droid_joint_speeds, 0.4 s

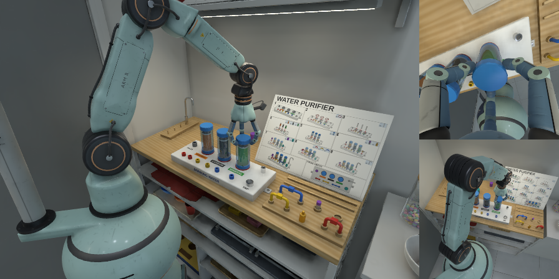R joints 69 20 109 9 49 116, 159 -427 159, 0 0 -100, -98 18 0, 51, tips 0 -34 146, 33 14 146, -25 19 145. Torso joints 293. Base. Camera -599 -226 591, 87 -9 -48, -13 -99 -5

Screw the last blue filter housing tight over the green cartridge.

[0.00, -0.01, 0.00, -0.01, 0.02, -0.12, 0.74, 0.000, -0.038, 0.015, 0.054, 0.023, 0.027, -0.044, 0.032, 0.027, 0.000, 0.000, 0.000, 0.000]
